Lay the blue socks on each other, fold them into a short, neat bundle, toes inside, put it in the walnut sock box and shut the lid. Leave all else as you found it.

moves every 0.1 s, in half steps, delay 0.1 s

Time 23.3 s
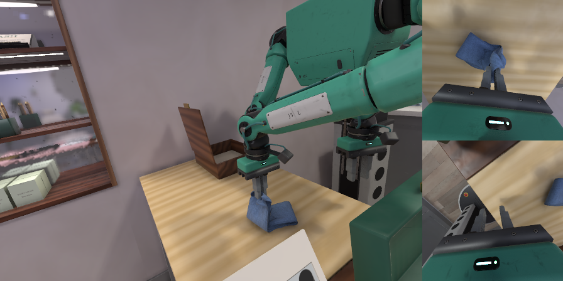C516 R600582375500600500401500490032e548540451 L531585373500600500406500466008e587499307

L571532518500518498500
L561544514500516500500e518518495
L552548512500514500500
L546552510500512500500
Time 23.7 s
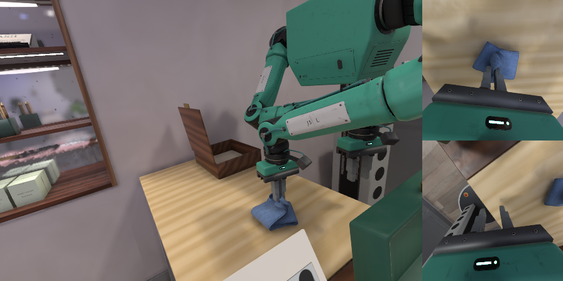C516 R600582375500600500401500490032e548540451 L542594375500600500403500476008e591502305

L540550511500510500507
L530532509500506500500
L520508507500502500514
L516498505
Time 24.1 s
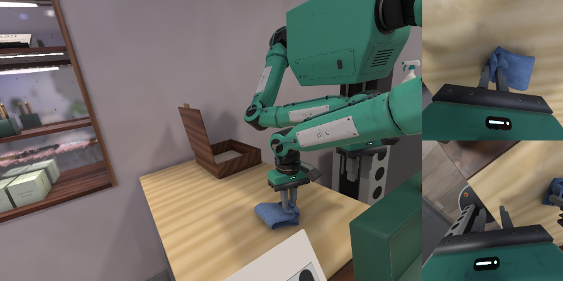C516 R600582375500600500401500490032e548540451 L549600376500600500402500481029e593506306

L518496503500500500503
L526492505
L534486509
L538484511
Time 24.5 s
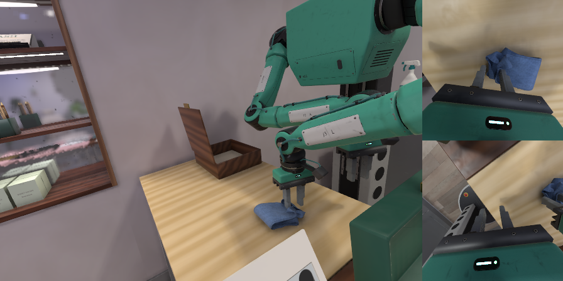C516 R599582375500600500401500490032e548540451 L554599377500600500402500481032e596506304

L538484509
L524488505
L510494504
hold
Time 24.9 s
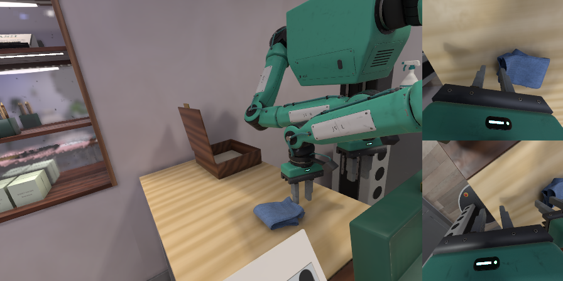C516 R600582375500600500401500490032e548540451 L559597378500600500402500481032e598506303

hold
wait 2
L500500504
hold
hold
